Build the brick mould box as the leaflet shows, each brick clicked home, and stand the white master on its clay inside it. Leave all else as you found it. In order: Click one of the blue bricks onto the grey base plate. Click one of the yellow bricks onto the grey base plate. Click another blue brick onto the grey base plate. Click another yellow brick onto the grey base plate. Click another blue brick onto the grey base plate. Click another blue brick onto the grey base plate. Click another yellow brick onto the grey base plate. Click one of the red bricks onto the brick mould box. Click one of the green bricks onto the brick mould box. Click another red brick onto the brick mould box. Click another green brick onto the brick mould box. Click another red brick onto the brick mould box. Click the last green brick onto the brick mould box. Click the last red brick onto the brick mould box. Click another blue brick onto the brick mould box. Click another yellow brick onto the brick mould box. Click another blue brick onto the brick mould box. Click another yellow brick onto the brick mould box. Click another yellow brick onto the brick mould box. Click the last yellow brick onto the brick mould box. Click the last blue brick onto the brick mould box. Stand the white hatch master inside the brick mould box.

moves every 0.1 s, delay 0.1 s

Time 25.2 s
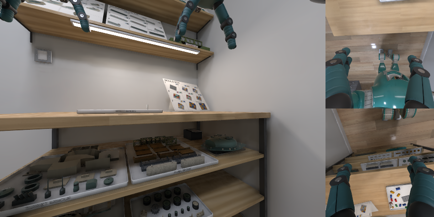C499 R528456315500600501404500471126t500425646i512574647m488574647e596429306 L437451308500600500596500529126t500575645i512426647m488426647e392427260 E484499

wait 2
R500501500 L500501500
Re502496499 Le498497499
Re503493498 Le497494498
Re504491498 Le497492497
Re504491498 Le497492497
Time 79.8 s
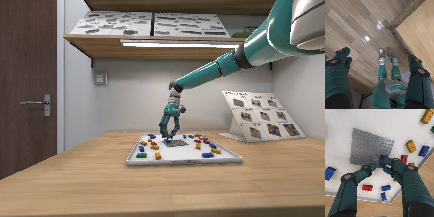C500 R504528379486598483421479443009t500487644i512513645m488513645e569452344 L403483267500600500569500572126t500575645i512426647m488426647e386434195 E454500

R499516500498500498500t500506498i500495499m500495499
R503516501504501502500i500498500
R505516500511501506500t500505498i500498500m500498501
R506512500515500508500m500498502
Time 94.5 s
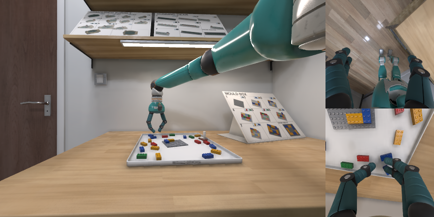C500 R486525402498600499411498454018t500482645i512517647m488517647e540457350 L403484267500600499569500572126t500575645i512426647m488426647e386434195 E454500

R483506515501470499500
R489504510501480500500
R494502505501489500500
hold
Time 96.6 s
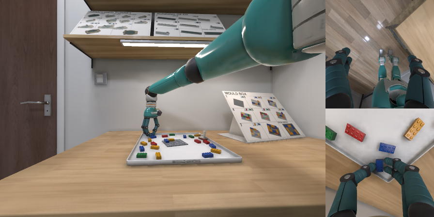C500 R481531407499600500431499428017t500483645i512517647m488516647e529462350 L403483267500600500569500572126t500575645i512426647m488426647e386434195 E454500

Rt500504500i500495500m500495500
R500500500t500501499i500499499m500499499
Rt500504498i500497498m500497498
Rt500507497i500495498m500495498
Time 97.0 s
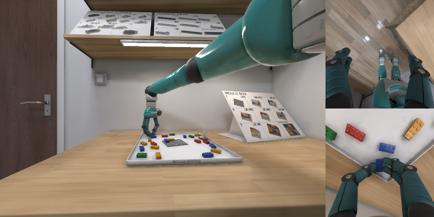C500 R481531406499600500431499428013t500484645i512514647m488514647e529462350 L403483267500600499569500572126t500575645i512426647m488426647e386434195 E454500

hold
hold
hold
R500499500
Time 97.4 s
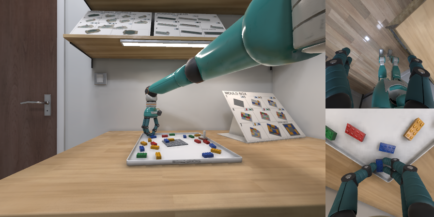C500 R481531406499600499431499428012t500485645i512514647m488514647e529462350 L403483267500600499569500572126t500575645i512426647m488426647e386434195 E454500

R500498500
R500495500
R500492500
R502491499500498500500
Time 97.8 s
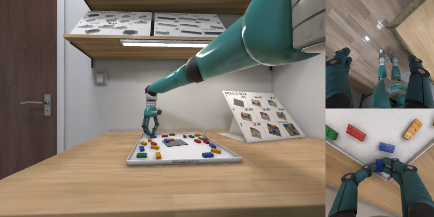C500 R481529406499600500431499428012t500485645i512514647m488514647e529461350 L403483267500600499569500572126t500575645i512426647m488426647e386434195 E454500

R507492496500494500500
R517495489500486500500
R527497483500477500500
R536499477500469500500
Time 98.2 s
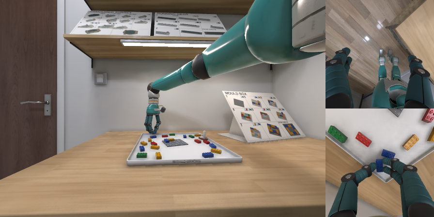C500 R488526402500600500447499415012t500485645i512514647m488514647e541457350 L403483267500600499569500572126t500575645i512426647m488426647e386434195 E454500

R541499474499464500500
R543500473499463500500e553489488
R542500473499463500500
R537500475499467500500
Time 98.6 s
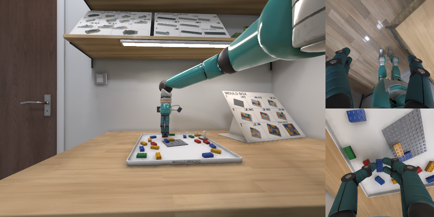C500 R506526391500600500499500400012t500485645i512514647m488514647e564453346 L403483267500600500569500572126t500575645i512426647m488426647e386434195 E454500

R532500479499472500500
R521500487500482500500
R510501493500491500500
R503501497
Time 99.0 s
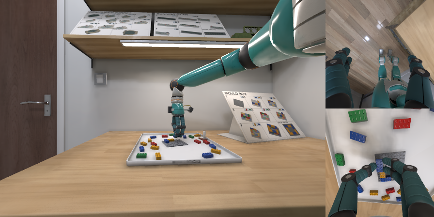C500 R515527384500600500528500404012t500485645i512514647m488514647e575452341 L403484267500600500569500572126t500575645i512426647m488426647e386434195 E454500

R501500500499499499500
hold
hold
R498500499
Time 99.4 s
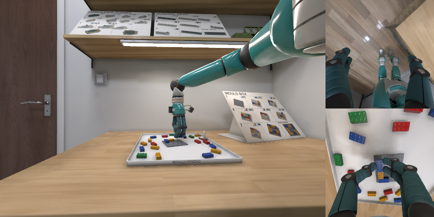C500 R516527384501600499529499404012t500485645i512514647m488514647e574452341 L403484267500600499569500572126t500575645i512426647m488426647e386434195 E454500

R497501499500499500500
R498504499
R500507500
R500507500
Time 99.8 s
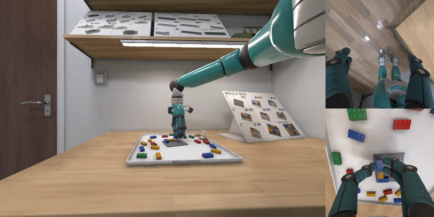C500 R515529384501600499530499405012t500485645i512514647m488514647e574453342 L403484267500600499569500572126t500575645i512426647m488426647e386434195 E454500

R500505500
hold
hold
hold
Rt500505499i500496499
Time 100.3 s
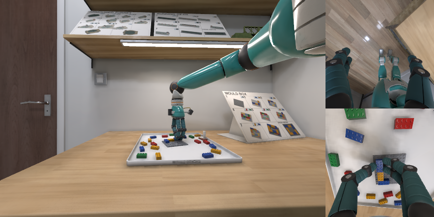C500 R515530384501600499530499405012t500485645i512514647m488514647e574453342 L403484267500600499569500572126t500575645i512426647m488426647e386434195 E454500

R500501500500499500500t500504499i500497499m500496499
R500502500m500497499
R500503499t500503499
R500501500
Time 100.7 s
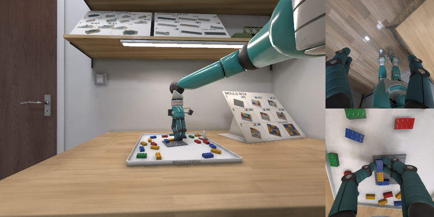C500 R515530384501600499531499405012t500484645i512514647m488513647e574453342 L403484267500600499569500572126t500575645i512426647m488426647e386434195 E454500

R500498500i500498499m500498499
hold
R500499499
R500502499
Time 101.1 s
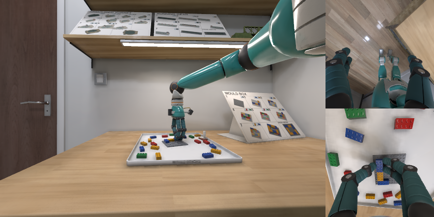C500 R515530384501600499531499405013t500484646i512514646m488514646e574453342 L403484267500600499569500572126t500575645i512426647m488426647e386434195 E454500

R500503500
R500501500
R500498500
R501498499
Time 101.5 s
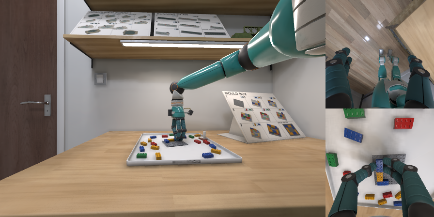C500 R515530383501600499531499405013t500484645i512514646m488514646e574453342 L403484267500600499569500572126t500575645i512426647m488426647e386434195 E454500

hold
R501500499
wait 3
R499500501
R499500502500499500500
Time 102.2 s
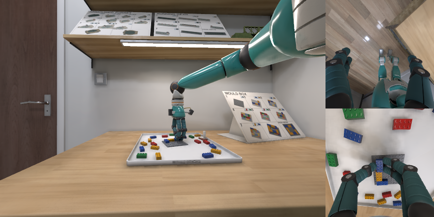C500 R515530383501600499531499405013t500484645i512514646m488514646e574453342 L403484267500600499569500572126t500575645i512426647m488426647e386434195 E454500

hold
hold
R500502500
R500504500
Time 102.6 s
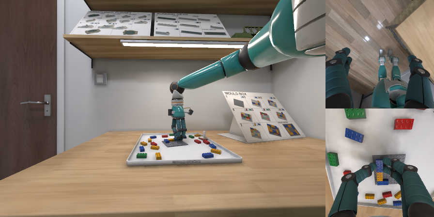C500 R515530384501600499532499405013t500484645i512514646m488514646e574453342 L403484267500600499569500572126t500575645i512426647m488426647e386434195 E454500

R500501500
R500498500
R499498501
hold
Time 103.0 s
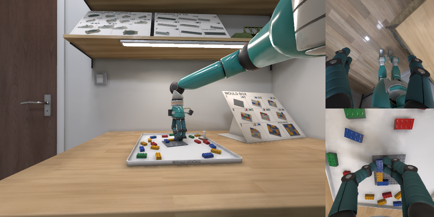C500 R515530384501600499532499405013t500484645i512514646m488514646e574453342 L403484267500600499569500572126t500575645i512426647m488426647e386434195 E454500

R500502500
R500504500
R500501500
R500499501
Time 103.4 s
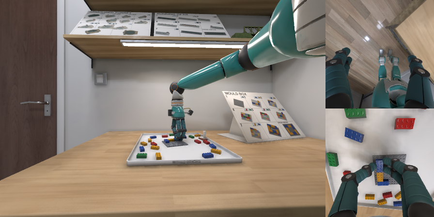C500 R515530384501600499532499405013t500484645i512514646m488514646e574453342 L403484267500600500569500572126t500575645i512426647m488426647e386434195 E454500

hold
R499499502
hold
hold
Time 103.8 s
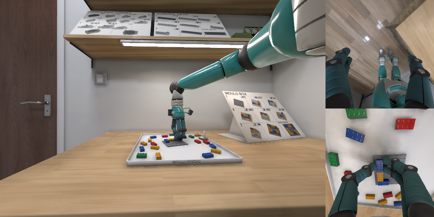C500 R515530384501600499532499405013t500484645i512514646m488514646e573453342 L403484267500600499569500572126t500575645i512426647m488426647e386434195 E454500

hold
Rt500502499i500499500m500499500
Rt500501500i500499500m500499500
Rt500498500i500502500m500502500
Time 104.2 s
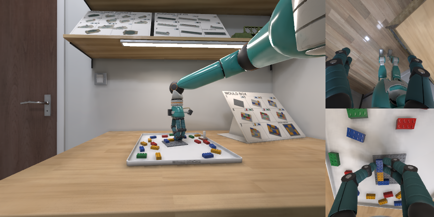C500 R515530384501600499532499405013t500484645i512515647m488514647e573453342 L403484267500600499569500572126t500575645i512426647m488426647e386434195 E454500

Rt500497500i500503500m500503500
Rt500497500
hold
Rm500502500
Ri500501500
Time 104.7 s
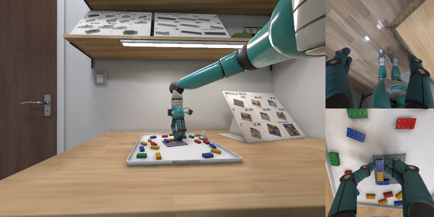C500 R515530384501600499532499405020t500481646i512517647m488518647e573453342 L403484267500600499569500572126t500575645i512426647m488426647e386434195 E454500

R500497501500501500500
R500491501499502500500
R500489502497505500500
R499492505494510499500
R499496505494510499500
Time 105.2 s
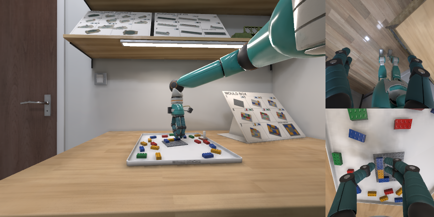C500 R515527385501600496526496404021t500481646i512518647m488518647e572453343 L403484267500600500569500572126t500575645i512426647m488426647e386434195 E454500

R499498502
R500499500499501500500
hold
hold
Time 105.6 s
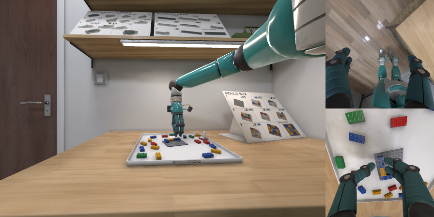C500 R515526386501600491519491402021t500481646i512518647m488518647e570453343 L403484267500600499569500572126t500575645i512426647m488426647e386434195 E454500

R499503504494510498500t500502499i500498499m500499499e487500505
R499504508488519498500t500508497i500494498m500494498
R498503507491515500500t500502500i500498500m500499500
R500505502497506503500t500508497i500494498m500494498
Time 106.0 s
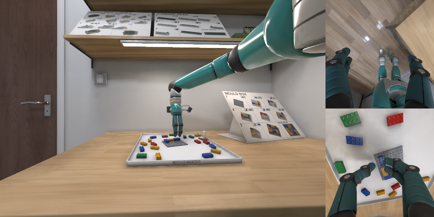C500 R514527388500598480503480402014t500485644i512515646m488516646e564455346 L403484267500600500569500572126t500575645i512426647m488426647e386434195 E454500

R502511499500501507500t500513494i500490496m500489496
R503518499500500509500t500500501i500500501m500500501
R501516500500500504500t500502500i500498500m500498500
R500515500500499495500t500504499i500496501m500497500
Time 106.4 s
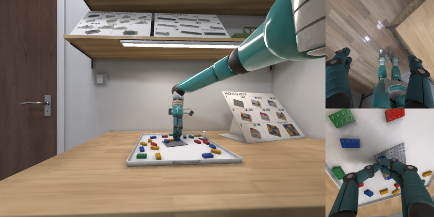C500 R514530387490597479502479402001t500491642i512509642m488509643e568455345 L403484267500600500570500572126t500575645i512426647m488426647e386434195 E454500

R499516500500499485500t500506497i500498501m500499500
R499512502500500481500t500493503i500507505m500507504
R500497504501500490500i500509506m500510506
R500482503503499501500i500510507m500513507
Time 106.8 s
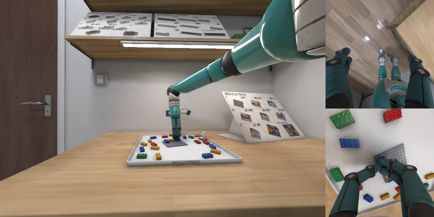C499 R514530388509597479498479402000t500491643i512510643m488507642e560456348 L403484267500600500569500572126t500575645i512426647m488426647e386434196 E454500

R498478493510499507500i500506504m500508504
R496484484517500507500i500500501m500501500
R496493487513500504500i500498499m500498499
Ri500497498
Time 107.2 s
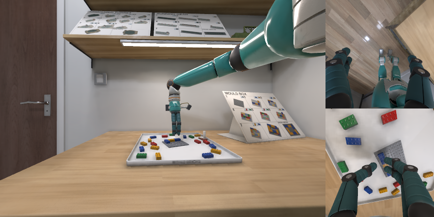C500 R513523384501600495500495400015t500485645i512517648m488517647e572452342 L403484267500600500569500572126t500575645i512426647m488426647e386434195 E454500

hold
hold
R498500497t500496500i500504500m500503500
R495501493500502500500
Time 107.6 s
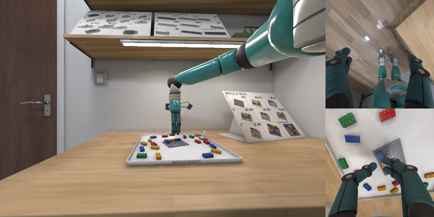C500 R512523384501600497500497400013t500485645i512514646m488515647e572452342 L403484267500600499569500572126t500575645i512426647m488426647e387434195 E454500

R486502483500506500500t500496500
R477504473501510500500
R469505464501513500500e490496503
R466506459501515500500
